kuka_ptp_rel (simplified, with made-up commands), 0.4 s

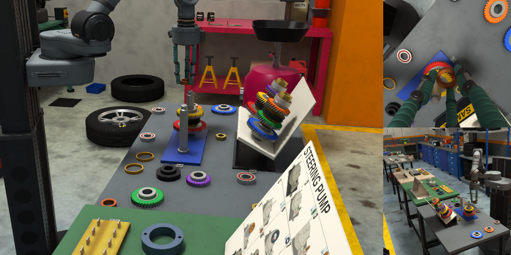R joints 47 -75 31 107 -13 49 35, 487 54 164, 0 0 -100, 35 94 0, 41. Torso joints 823. Base. Camera 216 -1430 583, 18 91 -38, 98 -19 2

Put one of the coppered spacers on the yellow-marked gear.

PTP_REL {A1 4.21, A2 4.49, A3 -3.08, A4 1.05, A5 -0.76, A6 2.40, A7 -9.36}
GRIP(33.1)
